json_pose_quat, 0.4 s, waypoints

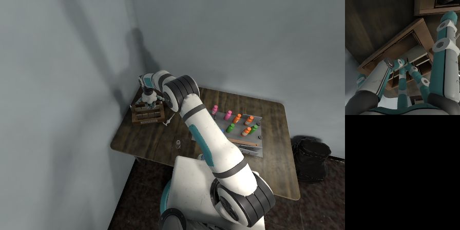R 548 471 87, -2 1 -100, -94 -35 2, 3, tips 0 -6 145, 106 -34 135, 6 9 148, -6 9 148, -104 -34 137. Base. Camera 9 204 923, 51 10 -86, 20 -98 0
{"arm": {"position": [0.548, 0.471, 0.087], "rotation": [0.003, 0.821, -0.571, -0.012], "gripper": 0.003, "thumb": [0.000, -0.006, 0.145], "index": [0.106, -0.034, 0.135], "middle": [0.006, 0.009, 0.148], "ring": [-0.006, 0.009, 0.148], "little": [-0.104, -0.034, 0.137]}, "base": [0.000, 0.000, 0.000]}

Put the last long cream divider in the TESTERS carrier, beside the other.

{"arm": {"position": [0.549, 0.471, 0.076], "rotation": [0.001, 0.821, -0.571, -0.012], "gripper": 0.000, "thumb": [0.000, 0.005, 0.138], "index": [0.108, -0.035, 0.134], "middle": [0.001, 0.001, 0.143], "ring": [-0.001, 0.001, 0.142], "little": [-0.106, -0.034, 0.136]}}
